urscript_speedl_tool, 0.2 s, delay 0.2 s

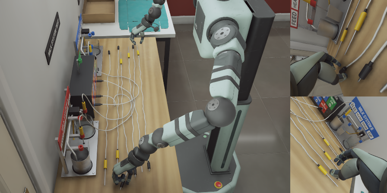R -34 958 1488, 1 100 3, -99 1 -13, 22, tips 13 22 105, 20 57 105, 5 56 105, -8 34 55. L -78 1027 621, 0 94 -33, 100 2 5, 15, tips 12 -21 104, 12 -61 105, 6 -37 61, -9 -33 54. Base. Camera 1039, 1 68 73, 100 -1 0

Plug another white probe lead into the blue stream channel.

speedl(in_tool([0.002, 0.001, 0.000, 0.00, 0.00, 0.00]), a=5) # right
rq_move(185) # right
set_thumb([0.000, 0.000, 0.000]) # right
set_index([0.000, 0.000, 0.000]) # right
set_middle([0.000, 0.000, 0.000]) # right
set_ring([0.000, 0.000, 0.000]) # right
speedl(in_tool([-0.037, -0.003, -0.097, 0.00, 0.00, 0.00]), a=5) # left
rq_move(215) # left
set_thumb([0.000, 0.000, 0.000]) # left
set_index([0.005, 0.010, 0.000]) # left
set_middle([0.000, 0.000, 0.000]) # left
set_ring([0.000, 0.000, 0.000]) # left
set_base([0.000, 0.000, 0.00])
